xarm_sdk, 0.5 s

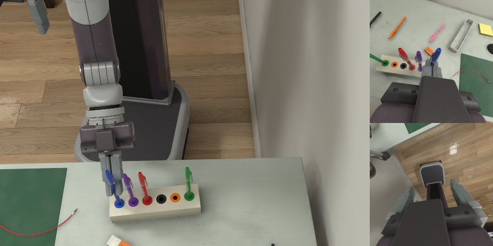R 347 -30 268, 0 0 -100, 0 -100 0, 94. L 585 193 97, 74 20 -64, 26 -97 0, 6. Camera 920 412 847, -55 -12 -83, -16 99 -4
right.set_servo_cartesian([347.1, -30.1, 268.4, 179.9, 0.1, 0.0])
right.set_gripper_position(850)
left.set_servo_cartesian([584.5, 192.8, 97.3, -179.9, -50.1, 14.7])
left.set_gripper_position(56)

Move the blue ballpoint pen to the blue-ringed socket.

right.set_servo_cartesian([347.0, -30.2, 268.3, 179.9, 0.1, 0.0])
left.set_servo_cartesian([584.7, 192.9, 84.5, -179.9, -50.2, 14.7])
left.set_gripper_position(0)
